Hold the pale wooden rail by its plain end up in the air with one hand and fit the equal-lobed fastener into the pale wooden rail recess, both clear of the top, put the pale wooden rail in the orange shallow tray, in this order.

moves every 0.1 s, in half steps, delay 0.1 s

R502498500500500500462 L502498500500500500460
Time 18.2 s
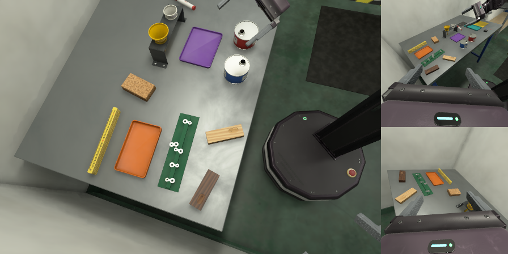C570 R516626363420537454441460570110e569531418 L547610239452551572587517546110e656584192

R504502496 L500504504502498498460
R505508488498504498500 L495512512508496497460
R506514482499506494500 L488522519512494495500
R506520476499508492500 L484532525517490491460
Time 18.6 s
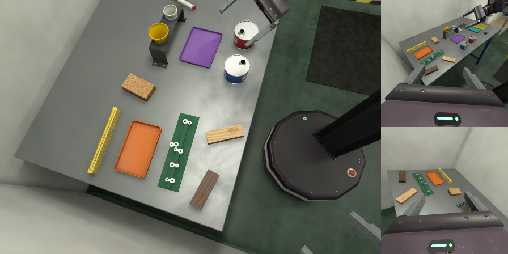C570 R517628360419539455442461572086e569533419 L545613242451548573586512549081e655586193

R506522474497508494500e474532504 L482536527521488490500
R506522474497508494500e445530481 L482534527521488490500
R508524475497508492500e431528466 L484528523519488492500
R508524473497508492500e440532471 L485526517519490492500
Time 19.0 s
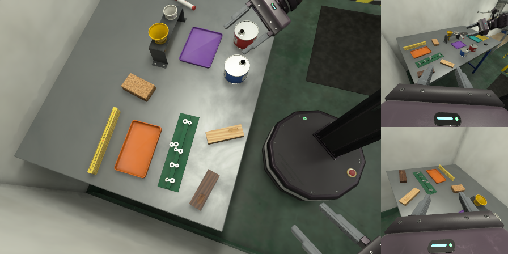C570 R517634354419543459444467576072e558540416 L541620247448540575582497558056e654593195

R508522475497508492500e465536485 L487524517521490490500
R508520475497510492500e486540503 L488524519521488490500
R511530465495512490500e506566529 L482530521525484488500
R514546449493516485500 L474540526538480483500
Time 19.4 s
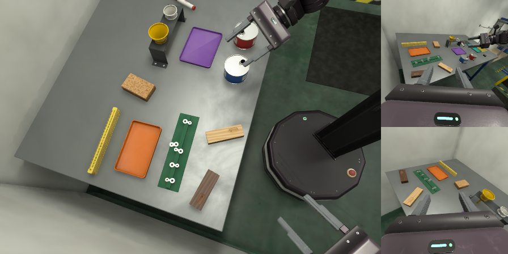C570 R519640348419547465448473581072e554551417 L536626251444532577575480563056e653600198

R515554441494518481500 L470544528544476480500
R513552443494518481500 L472542524542476479500
R513550443493518483500e561670511 L472540520542476479500
R517552437494520481500e552676474 L472540518544476478500
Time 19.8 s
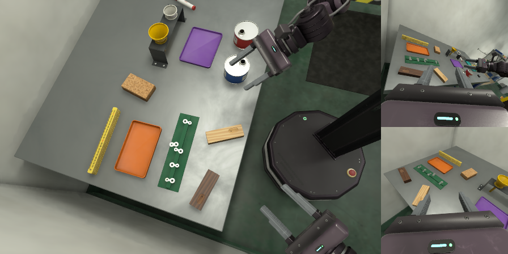C570 R521652336422556474458483589072e568587426 L529636257435516574557447563056e652613205

R518554429492518481500 L470542518546474476500
R518558431492520481500 L469542515546472478500
R518558433494520481500 L470542518546474478500
R520558433494518481500e512592409 L472540518546474478500
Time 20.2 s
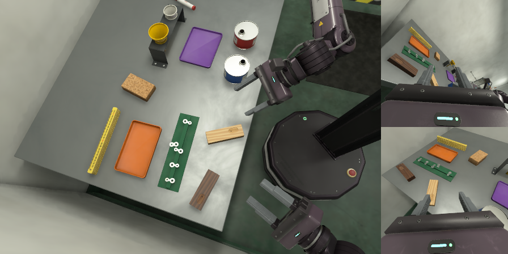C570 R524665320427566482471493595072e577620410 L522646261423504564534419547056e651625217

R517558443493516483500e486554425 L471542516546474476500
R512552459495514488500e476526450 L471544516546474476500
R508544475497508492500e490514471 L473542516544474478500
R507530491498504496500 L475536516540476479500
